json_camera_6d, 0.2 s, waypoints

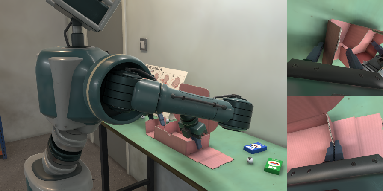R 228 209 1091, 33 83 45, 58 20 -79, 2. L 75 151 1300, 31 92 -22, 47 -35 -81, 66. Base. Camera 504, -1 -97 -25
{"right": {"position": [0.228, 0.209, 1.091], "rotation": [0.746, -0.522, 0.414, 0.577, 0.196, -0.793], "gripper": 0.002}, "left": {"position": [0.075, 0.151, 1.300], "rotation": [0.823, -0.151, 0.548, 0.474, -0.351, -0.808], "gripper": 0.066}, "base": [0.000, 0.000, 0.000]}

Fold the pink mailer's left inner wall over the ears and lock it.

{"right": {"position": [0.226, 0.223, 1.094], "rotation": [0.744, -0.510, 0.432, 0.587, 0.189, -0.787], "gripper": 0.000}, "left": {"position": [0.085, 0.135, 1.280], "rotation": [0.766, -0.249, 0.592, 0.413, -0.515, -0.751], "gripper": 0.066}, "base": [0.001, 0.000, -0.001]}
